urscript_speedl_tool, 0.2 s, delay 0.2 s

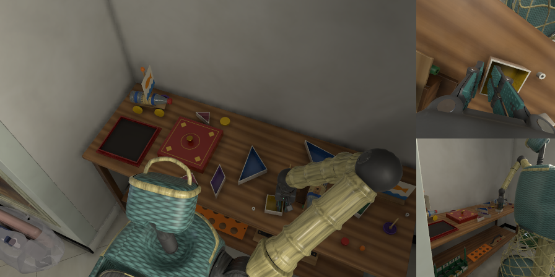R 212 1533 699, 0 100 0, -98 0 22, 20. Camera 2309, -6 82 57, 100 8 0

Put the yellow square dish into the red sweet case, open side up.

speedl(in_tool([0.000, 0.000, 0.000, 0.00, 0.00, 0.00]), a=5)
rq_move(255)
